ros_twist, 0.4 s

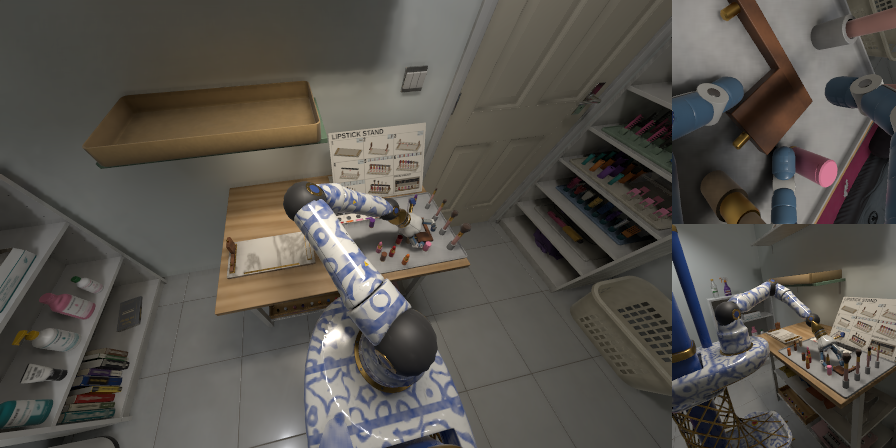R 430 -298 36, -5 -70 -71, -89 -29 35, 61, tips 0 -38 147, 33 19 147, -33 19 147. Base. Head -11 54. Camera 12 136 771, 58 -12 -80, -20 -98 0

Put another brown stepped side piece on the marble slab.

twist: {linear: {x: 0.000, y: 0.000, z: -0.016}, angular: {x: 0.00, y: 0.00, z: 0.00}}
gripper: {position: 0.061}
thumb: {thumb_x: 0.000, thumb_y: 0.000, thumb_z: 0.000}
index: {index_x: 0.000, index_y: 0.000, index_z: 0.000}
middle: {middle_x: 0.000, middle_y: 0.000, middle_z: 0.000}
cmd_vel: {linear: {x: 0.000, y: 0.000}, angular: {z: 0.000}}
head: {pan: 0.00, tilt: 0.00}
